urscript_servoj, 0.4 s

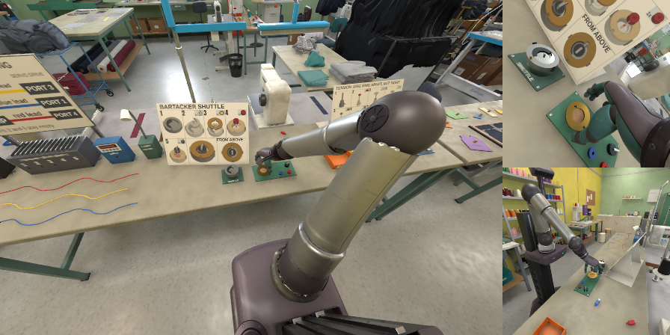R joints 47 29 41 119 12 7 -46, 508 -28 48, 0 0 -100, 94 33 0, 80, tips 15 -1 124, 24 94 126, 6 94 125, -10 40 66, -22 39 60. Torso joints 655. Camera 16 137 675, 62 -13 -78, -21 -98 0
servoj([0.8226, 0.5063, 0.7076, 2.0714, 0.2088, 0.1239, -0.8060])
rq_move(43)
set_thumb([0.015, -0.001, 0.124])
set_index([0.024, 0.094, 0.126])
set_middle([0.006, 0.094, 0.125])
set_ring([-0.010, 0.040, 0.066])
set_little([-0.022, 0.039, 0.060])
set_torso([0.655])

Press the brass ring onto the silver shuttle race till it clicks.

servoj([0.8961, 0.5592, 0.7779, 2.0544, 0.1690, 0.1542, -0.8760])
rq_move(44)
set_index([0.024, 0.095, 0.126])
set_middle([0.006, 0.095, 0.125])
set_ring([-0.010, 0.040, 0.067])
set_little([-0.021, 0.039, 0.060])
